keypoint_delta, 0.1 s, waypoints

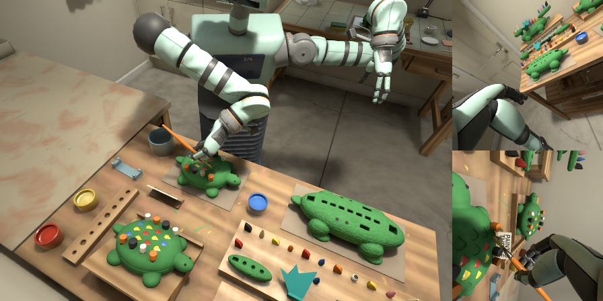R -77 502 444, -73 65 23, -30 0 -95, 8, tips 13 27 105, 20 47 105, 5 48 105. L 426 425 626, 0 100 0, -7 0 100, 81, tips 13 10 103, 18 -89 104, 3 -90 105. Base. Camera 632, 1 74 67, 100 -2 0

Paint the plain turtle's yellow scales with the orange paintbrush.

R500512499498499493503499508t501504500i500498500m500499499 L499500500501500499501500499 B500500500
